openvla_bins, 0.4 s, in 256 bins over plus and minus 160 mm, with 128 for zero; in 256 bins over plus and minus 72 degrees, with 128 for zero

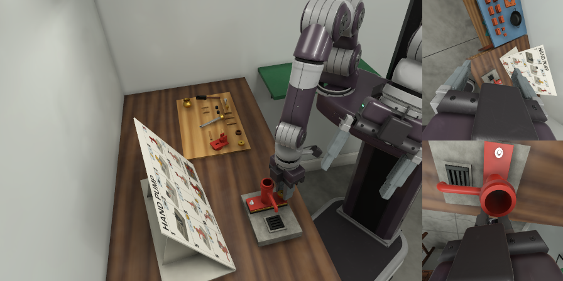R 216 151 943, 8 75 66, -49 -55 68, 23. L 243 58 532, -35 86 38, -89 -44 16, 94. Base. Camera 815, -8 -75 -66

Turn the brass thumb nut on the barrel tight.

129 132 124 135 192 185 0 128 128 128 128 128 128 255 128 128 128
